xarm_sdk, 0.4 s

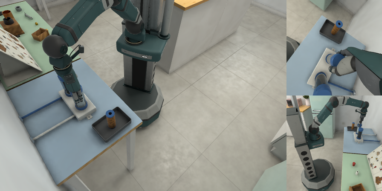R 607 -86 955, -41 -44 -80, 56 57 -60, 60, tips 19 46 122, 22 120 118, 3 121 123. Base. Camera 1016 343 1566, -60 -15 -78, -32 95 6
arm.set_servo_cartesian([606.5, -86.2, 955.4, -143.4, 0.6, 136.1])
arm.set_gripper_position(528)
arm.move_thumb(19.1, 45.6, 122.5)
arm.move_index(21.7, 119.9, 117.5)
arm.move_middle(2.6, 120.5, 122.6)
base.move(0.0, 0.0, 0.0)

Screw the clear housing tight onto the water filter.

arm.set_servo_cartesian([602.6, -83.2, 954.4, -143.2, 0.0, 128.1])
arm.set_gripper_position(393)
arm.move_thumb(19.2, 74.5, 107.4)
arm.move_index(20.6, 104.9, 124.6)
arm.move_middle(4.1, 100.2, 127.5)
base.move(-0.1, 0.0, 0.0)
